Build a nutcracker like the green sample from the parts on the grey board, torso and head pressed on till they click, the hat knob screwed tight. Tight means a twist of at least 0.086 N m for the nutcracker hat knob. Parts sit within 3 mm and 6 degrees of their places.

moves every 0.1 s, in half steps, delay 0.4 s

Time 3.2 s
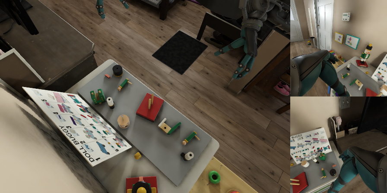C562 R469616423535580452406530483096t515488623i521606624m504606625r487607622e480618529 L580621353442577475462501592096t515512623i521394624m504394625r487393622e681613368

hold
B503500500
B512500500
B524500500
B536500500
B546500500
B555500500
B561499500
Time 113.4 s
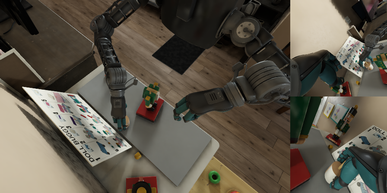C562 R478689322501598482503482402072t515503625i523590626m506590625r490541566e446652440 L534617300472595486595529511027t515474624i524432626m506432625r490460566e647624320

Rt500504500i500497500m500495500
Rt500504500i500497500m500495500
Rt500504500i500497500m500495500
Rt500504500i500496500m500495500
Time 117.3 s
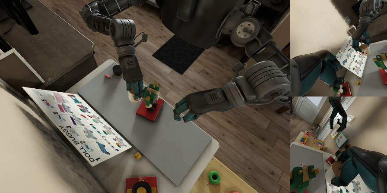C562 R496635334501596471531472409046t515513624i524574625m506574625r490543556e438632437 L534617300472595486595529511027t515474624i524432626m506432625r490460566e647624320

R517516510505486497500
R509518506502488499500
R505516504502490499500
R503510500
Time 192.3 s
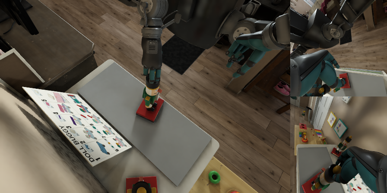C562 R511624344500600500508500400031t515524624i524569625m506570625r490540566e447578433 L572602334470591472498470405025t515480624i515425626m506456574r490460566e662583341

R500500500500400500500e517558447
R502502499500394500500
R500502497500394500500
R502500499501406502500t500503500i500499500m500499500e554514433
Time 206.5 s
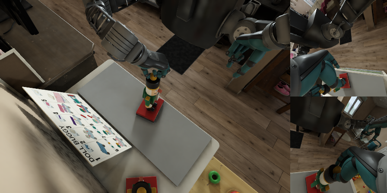C562 R511624343501600500598499522025t515527624i524567625m506567625r490540566e455604411 L572602334470591472498470405025t515480624i515425626m506456574r490460566e662583341

Ri500495500m500501500
Ri500495500
Rt500505499i499499499m500498499
Rt500506499m500496499r500500498
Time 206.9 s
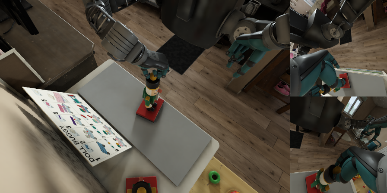C562 R511624343501600500598499522022t515525624i524562625m506562625r490540566e455604411 L572602334470591472498470405025t515480624i515425626m506456574r490460566e662583341

Rr500500497
Ri500498499r500500497
Rr500501498
Rr500501498
hold
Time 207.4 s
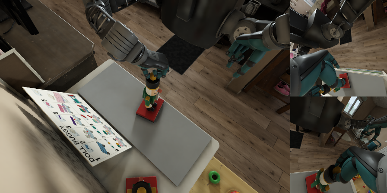C562 R511624343501600500598499522020t515526624i524561625m507562625r490540565e455604411 L572602334470591472498470405025t515480624i515425626m506456574r490460566e662583341

R500500500500502500500
R500502500500518500500
R499502498500542500500
R499504498500570500500e456490548
R499504498500594500500
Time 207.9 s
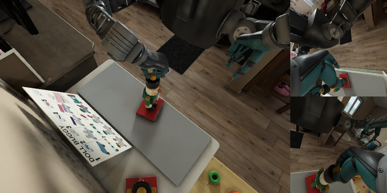C562 R511624343501600500598499522020t515526624i524561625m507562625r490541561e455604411 L572602334470591472498470405025t515480624i515425626m506456574r490460566e662583341

R497502500500604500500t501505499i499497500m500497499r500500499
R499502498499606498500t501506499m500496499
R499502498499600498500i499496499r500501498e477442558
R497500500499596498500
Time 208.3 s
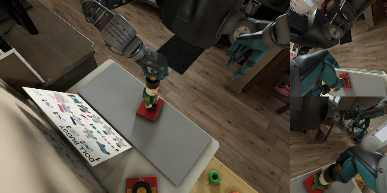C562 R511624343500600500599500484020t515527624i524561625m507562625r490541561e450603417 L573602334470591472498470405025t515480624i515425626m506456574r490460566e662583341

R497500500499594498500
R498500501499592498500r500500499
R500500500499594498500e533428499
R500500500499600498500
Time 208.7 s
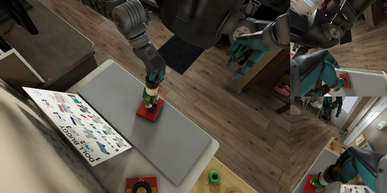C562 R511624343500600500561500421019t515527624i524561625m507561625r490542559e442594430 L572602334470591472498470405025t515480624i515425626m506456574r490460566e662583341

R498500501500604500500e563432468
R498500501502606499500
R500500500500608500500e582450450
R498500501500608500500
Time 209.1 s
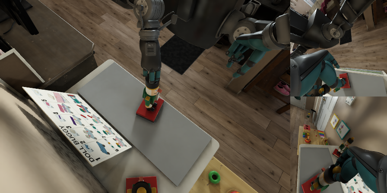C562 R510624343500600500496500400019t515526624i524561625m507561625r490542558e446580433 L572602334470591472498470405025t515480624i515425626m506456574r490460566e662583341

R498500501500608500500e584476446
R501500502500606500500e573504440
R501500502500606500500
R501502502502606499500
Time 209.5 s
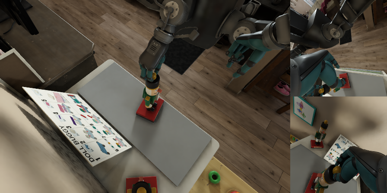C562 R510624343500600500427500432019t515526624i524561625m507561625r490542558e460567425 L572602334470591472498470405025t515480624i515425626m506456574r490460566e662583341

R501500502502598499500t501504499i500498499m500498499e557516460
R503500500502578499500t500501500i500499500m500499500e554498477
R503500500500546500500t500498500i500502500m500502500
R503500500500498500500t500496500i500504500m500504500
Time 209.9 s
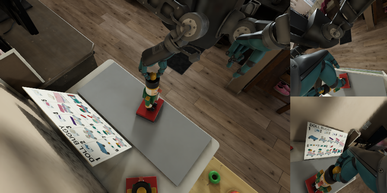C562 R510624343500600499400500504019t515526624i524560625m507561625r490542558e475567413 L572602334470591472498470405025t515480624i515425626m506456574r490460566e662583341

R503500500500452500500t501495500i500508500m500509500r500500501
R503498500500418500500t501498500i500507500r500499504
R504498499500400500500t500501500r500499505
R502498499500392500500r500499505e439480552
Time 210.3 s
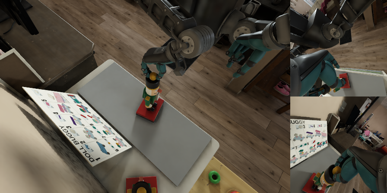C562 R510624343500600500412500548022t514524625i524562625m507562625r490542558e486568407 L573602334470591472498470405025t515480624i515425626m506456574r490460566e662583341

R500500500500392500500t500502500r500499504
R500500500498392501500
R500500500500392500500
R500498500500392500500
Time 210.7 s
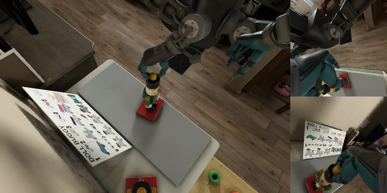C562 R511624343501600500401501488033t515522624i524569625m507570626r490541562e478565413 L573602334470591472498470405025t515480624i515425626m506456574r490460566e662583341

R498500501500394500500
R498502501500396500500e426560544
R499500498499398498500
R499500498499402498500
